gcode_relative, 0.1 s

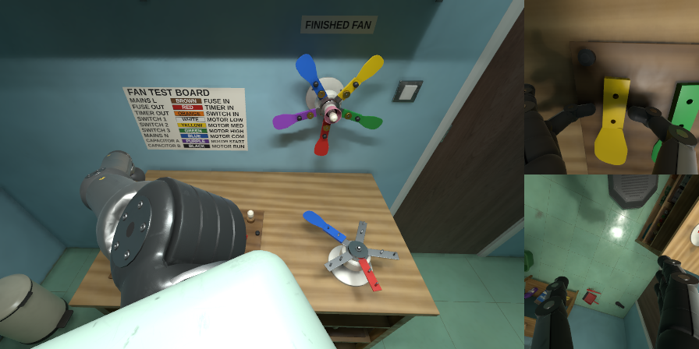R 521 -269 453, 0 0 -100, 0 100 0, 126, tips 0 -75 145, 23 74 147, 0 74 147, -23 74 147. L -60 794 9, -2 1 -100, 83 -56 -2, 42, tips 0 31 129, 23 -102 129, 0 -29 131, -23 -102 129. Base. Head 64 42. Camera 89 77 785, 33 66 -67, 90 -44 0

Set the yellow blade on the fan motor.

T2 G91 G1 X0.0 Y0.0 Z0.0 A0.0 B0.0 C0.0 S42.1
